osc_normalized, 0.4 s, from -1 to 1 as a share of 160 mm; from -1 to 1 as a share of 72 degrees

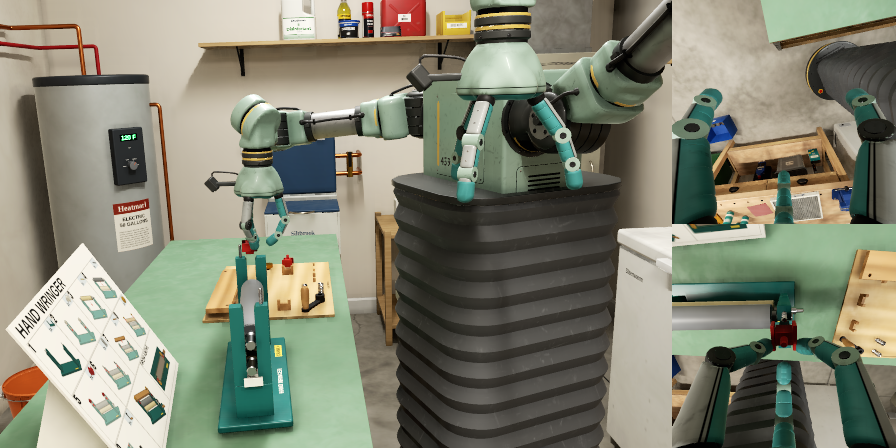R 449 -175 239, 2 -1 -100, -72 -69 -1, 26, tips 0 -22 147, 20 12 147, -16 9 144. L 317 412 426, 0 0 -100, 0 -100 0, 142, tips 0 82 147, 71 -41 147, -71 -41 147. Base. Camera 747 994 539, -36 -91 -22, -93 37 -3

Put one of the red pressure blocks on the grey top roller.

[-0.003, 0.001, -0.060, 0.000, 0.000, 0.000, 0.84, 0.000, 0.000, 0.000, 0.000, 0.000, 0.000, 0.000, 0.000, 0.000, 0.000, 0.000, 0.000, 0.000, 0.000, 0.000, -1.00, 0.000, 0.000, 0.000, 0.000, 0.000, 0.000, 0.000, 0.000, 0.000, 0.000, 0.000, 0.000]
